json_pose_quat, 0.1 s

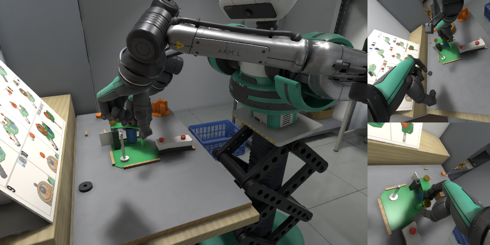R 465 -50 112, 0 0 -100, 60 -80 0, 33, tips 14 22 124, 24 70 125, 5 71 125, -10 42 58, -22 41 52. L 526 200 213, 1 -1 -100, -35 94 -1, 37, tips 15 -11 113, 15 -83 114, 7 -44 74, -10 -40 66, -21 -39 60. Base. Camera 587 643 440, -33 -84 -43, -93 36 -1
{"right": {"position": [0.465, -0.050, 0.112], "rotation": [0.000, 0.949, 0.316, 0.002], "gripper": 0.033, "thumb": [0.014, 0.022, 0.124], "index": [0.024, 0.070, 0.125], "middle": [0.005, 0.071, 0.125], "ring": [-0.010, 0.042, 0.058], "little": [-0.022, 0.041, 0.052]}, "left": {"position": [0.526, 0.200, 0.213], "rotation": [0.003, -0.180, 0.984, -0.005], "gripper": 0.037, "thumb": [0.015, -0.011, 0.113], "index": [0.015, -0.083, 0.114], "middle": [0.007, -0.044, 0.074], "ring": [-0.010, -0.040, 0.066], "little": [-0.021, -0.039, 0.060]}, "base": [0.000, 0.000, 0.000]}

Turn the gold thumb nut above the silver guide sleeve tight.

{"right": {"position": [0.465, -0.051, 0.112], "rotation": [-0.002, 0.843, 0.537, 0.003], "gripper": 0.035, "thumb": [0.014, 0.021, 0.124], "index": [0.024, 0.071, 0.125], "middle": [0.006, 0.072, 0.125], "ring": [-0.010, 0.041, 0.064], "little": [-0.021, 0.040, 0.056]}, "left": {"position": [0.526, 0.199, 0.212], "thumb": [0.014, -0.011, 0.113], "middle": [0.007, -0.044, 0.075], "ring": [-0.010, -0.040, 0.065], "little": [-0.021, -0.039, 0.059]}}
